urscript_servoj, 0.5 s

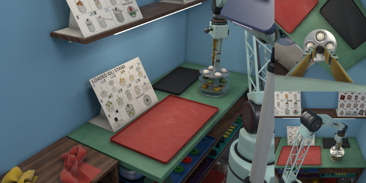R joints 53 24 104 0 52 90, 455 -565 1027, 0 -1 -100, 60 -80 1, 36. Torso joints 14. Camera -175 1226 1715, 51 -74 -43, -83 -56 -2
servoj([0.9241, 0.4182, 1.8114, -0.0049, 0.9047, 1.5732])
rq_move(203)
set_torso([0.014])

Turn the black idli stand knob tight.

servoj([0.9226, 0.4204, 1.8079, -0.0089, 0.9112, 2.1289])
rq_move(253)
